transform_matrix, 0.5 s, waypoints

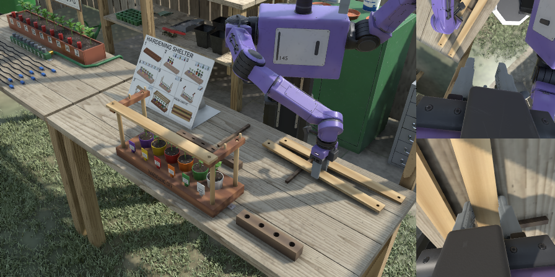R 482 85 28, -3 -3 -100, 79 -62 -1, 39. L 311 100 562, 0 0 -100, -99 17 0, 36. Base. Camera 1683 -158 1008, -81 -10 -58, -12 99 -1
right matrix: 0.616 0.787 -0.027 0.482 0.787 -0.617 -0.026 0.085 -0.037 -0.005 -0.999 0.028; gripper: 0.039
left matrix: -0.167 -0.986 -0.002 0.311 -0.986 0.167 0.000 0.100 0.000 0.002 -1.000 0.562; gripper: 0.036
base: 0.000 0.000 0.000

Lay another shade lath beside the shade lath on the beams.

right matrix: 0.609 0.792 -0.023 0.467 0.792 -0.610 -0.025 -0.006 -0.034 -0.003 -0.999 0.113; gripper: 0.029
left matrix: -0.167 -0.986 -0.001 0.311 -0.986 0.167 0.000 0.099 0.000 0.001 -1.000 0.562
